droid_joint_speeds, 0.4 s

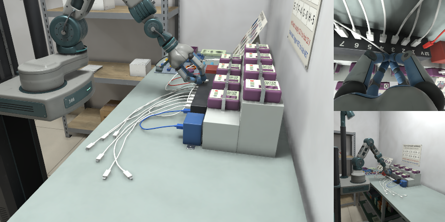R joints -81 67 22 126 2 -10 -46, 563 275 896, 66 14 -74, 33 83 45, 7, tips 0 -13 157, 13 0 158, 0 13 158, -13 0 158. Torso joints 572. Base. Camera 743 -795 1276, -26 86 -44, 96 28 -1

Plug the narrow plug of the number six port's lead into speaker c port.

[0.00, 0.00, 0.00, 0.00, 0.00, 0.00, 0.00, 0.83, 0.000, -0.010, -0.002, 0.016, 0.000, 0.002, 0.000, 0.008, 0.001, -0.008, 0.000, 0.002, 0.000, 0.000, 0.000, 0.000]
